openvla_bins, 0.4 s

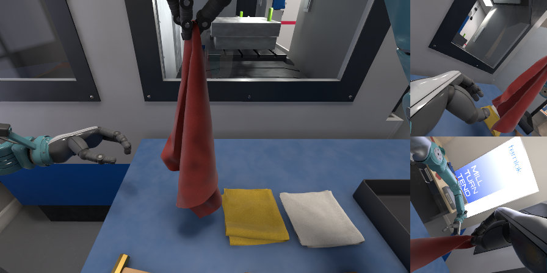R -18 -143 252, -33 53 79, -94 -12 -31, 0, tips 16 43 125, 22 51 126, 4 49 124. L -191 36 420, 91 36 -20, -37 54 -76, 28, tips 15 -25 124, 21 -68 125, 4 -68 125. Base. Head 0 36. Camera 469, 0 -81 -58

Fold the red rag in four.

128 126 130 160 139 130 0 128 128 128 128 128 128 128 128 128 128 128 128 128 128 128 75 128 128 128 128 128 128 128 128 128 128 128 128 128 128
